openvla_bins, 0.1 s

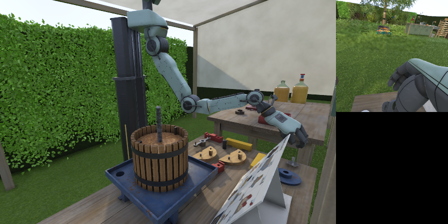R 587 135 761, 47 81 36, 31 23 -92, 40, tips 19 26 149, 30 86 150, 8 85 150, -14 48 80. Base. Camera 519, -3 -97 -26

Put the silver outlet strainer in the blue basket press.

135 139 135 128 132 129 90 128 128 128 128 128 128 128 128 128 128 128 128 128 128 128
